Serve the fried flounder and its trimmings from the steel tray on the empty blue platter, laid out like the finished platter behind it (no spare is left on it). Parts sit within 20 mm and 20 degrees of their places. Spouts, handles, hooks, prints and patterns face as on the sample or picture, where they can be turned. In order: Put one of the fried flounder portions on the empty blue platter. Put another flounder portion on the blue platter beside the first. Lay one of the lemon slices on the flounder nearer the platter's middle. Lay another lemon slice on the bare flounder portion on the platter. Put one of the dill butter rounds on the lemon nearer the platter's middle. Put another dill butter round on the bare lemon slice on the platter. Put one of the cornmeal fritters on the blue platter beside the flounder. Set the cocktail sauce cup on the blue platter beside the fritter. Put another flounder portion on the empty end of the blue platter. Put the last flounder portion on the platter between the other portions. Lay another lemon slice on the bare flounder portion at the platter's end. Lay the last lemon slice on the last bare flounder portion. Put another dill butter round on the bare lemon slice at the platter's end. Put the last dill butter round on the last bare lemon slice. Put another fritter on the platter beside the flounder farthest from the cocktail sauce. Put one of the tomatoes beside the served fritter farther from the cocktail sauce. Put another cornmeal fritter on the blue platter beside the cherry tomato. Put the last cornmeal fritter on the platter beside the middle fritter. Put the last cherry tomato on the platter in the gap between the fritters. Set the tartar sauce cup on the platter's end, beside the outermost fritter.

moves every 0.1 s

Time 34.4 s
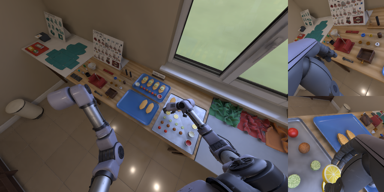C561 R551710323500600500401500516039t515517624i523571625m505571625r489541561l473538556e596644247 L413630316500600500542500409096t515512623i526395624m505394625r484394622l460398603e461628243

R450499522
R450499522
R450500522
R449500522
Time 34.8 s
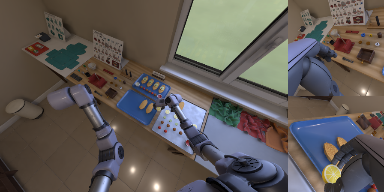C561 R532710332500600500401500516039t515517624i523571625m505571625r489541561l473538556e572649255 L413630316500600500542500409096t515512623i526395624m505394625r484394622l460398603e461628243

R449500521
R450500521
R452503521t502505500r500500499l500500499
R455506520
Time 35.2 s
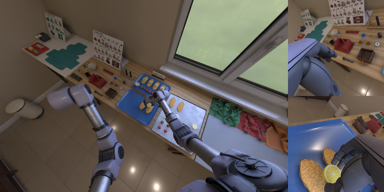C561 R510711341500600500401500516039t515517624i523571625m505571625r489541561l473538556e551645266 L413630316500600500542500409096t515512623i526395624m505394625r484394622l460398603e461628243

R464510515
R477513510
R490514504
R497511501t499505499
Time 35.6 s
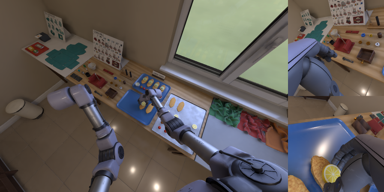C561 R496716347500600500401500516039t516517625i523571625m505571625r489541560l473538555e541638275 L413630316500600500542500409096t515512623i526395624m505394625r484394622l460398603e461628243

R501507500
hold
hold
hold
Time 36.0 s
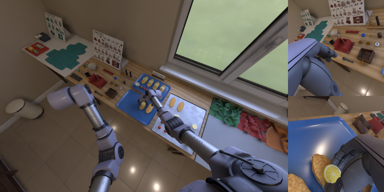C561 R496718347500600500401500516039t515517624i523571625m505571625r489541560l473538555e540637276 L413630316500600500542500409096t515512623i526395624m505394625r484394622l460398603e461628243

R500501500t500504500i500498500
Rt500501500i500499500m500499500
R500501500t500499500i500501500m500501500
hold
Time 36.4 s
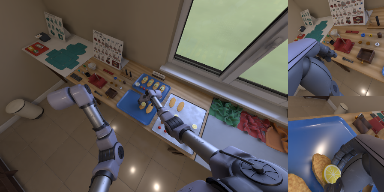C561 R496718347500600500401500516041t515516625i523571625m505572625r489541560l473538555e540637276 L413630316500600500542500409096t515512623i526395624m505394625r484394622l460398603e461628243

Rt500499500i500501500m500501500
Rt500499500i500501500m500501500
Rt500497500i500503500m500503500
R500498500t500494500i501509500m500509500r500500502l500500501
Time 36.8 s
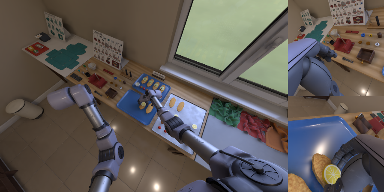C561 R496718347500600500401500516044t515514625i523573625m505573625r489541560l473538555e540637276 L413630316500600500542500409096t515512623i526395624m505394625r484394622l460398603e461628243

R501492499t500492500i501512500m500512500r500499504l500499503
R505486497t500491500i501512500m500512500r500499504l500499504
R518483492t500495500r500500503
R532484486t500498500r500500502l500500502
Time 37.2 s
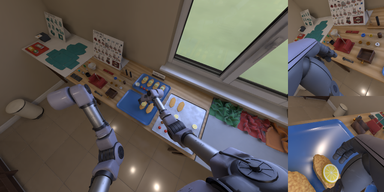C561 R499713346500600501401500516067t515505625i524586625m505587625r489540565l473537558e544641271 L413630316500600500542500409096t515512623i526395624m505394625r484394622l460398603e461628243

R542489480t500501500
R548495478
R550499477
R550500477
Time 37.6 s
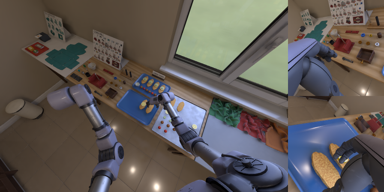C561 R521710335500600501401500516067t515506625i524587625m505588625r489540566l473538559e562648259 L413630316500600500542500409096t515512623i526395624m505394625r484394622l460398603e461628243

R550500477
R549501477
R549501477
R549501477
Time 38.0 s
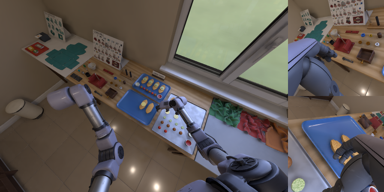C561 R540710326500600501401500516067t515506625i524587625m505588625r489540566l473538559e585648249 L413630316500600500542500409096t515512623i526395624m505394625r484394622l460398603e461628243

R549500478
R549500478
R549500478
R550500477
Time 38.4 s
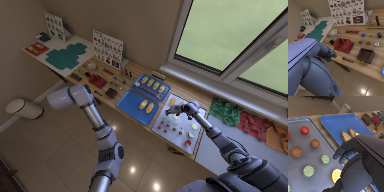C561 R564710315500600500401500516067t515506625i524587625m505588625r489540566l473538559e609638242 L413630316500600500542500409096t515512623i526395624m505394625r484394622l460398603e461628243

R549500478
R549501478
R548501478
R549501478
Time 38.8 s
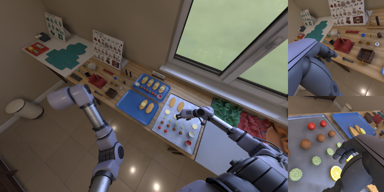C561 R585710306500600500401500516067t515506625i524587625m505588625r489540566l473538559e629619240 L413630316500600500542500409096t515512623i526395624m505394625r484394622l460398603e461628243

R549502478
R549504478
R545506479
R540506481
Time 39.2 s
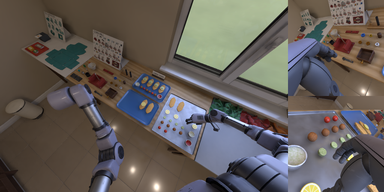C561 R605712296500600501401500516067t515506625i524587625m505588625r489540566l473538559e638603244 L413630316500600500542500409096t515512623i526395624m505394625r484394622l460398603e461628243

R531505485
R521504490
R509502495
hold
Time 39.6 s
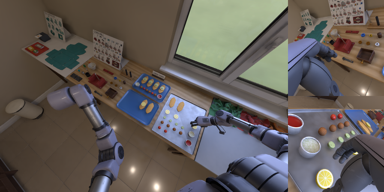C561 R613713293500600500401500516067t515506625i524587625m505588625r489540566l473538559e640600244 L413630316500600500542500409096t515512623i526395624m505394625r484394622l460398603e461628243

R500500500
hold
R500501500t500501500i500498500m500498500
R499505500t500504500i500495500m500495500
R499510500
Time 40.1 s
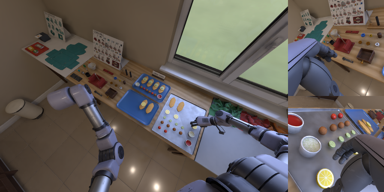C561 R613715293500600500401500516061t515508625i524584625m505584625r489540566l473538559e639601243 L413630316500600500542500409096t515512623i526395624m505394625r484394622l460398603e461628243

R499515500t500504500i500495500m500495500
R499516501t500504500i500495500m500495500
R499515500t500504500i500495500m500495500
R500512500t500504500i500495500m500495500
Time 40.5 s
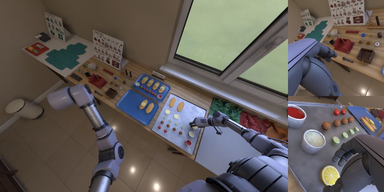C561 R613721293500600500401500516051t515513625i523578625m505578626r489540566l473538559e635611240 L413630316500600500542500409096t515512623i526395624m505394625r484394622l460398603e461628243

R500507500t500504500i500495500m500495500
R500504500t500504500i500495500m500495500
Rt500504500i500495500m500495500
Rt500504500i500495500m500495500
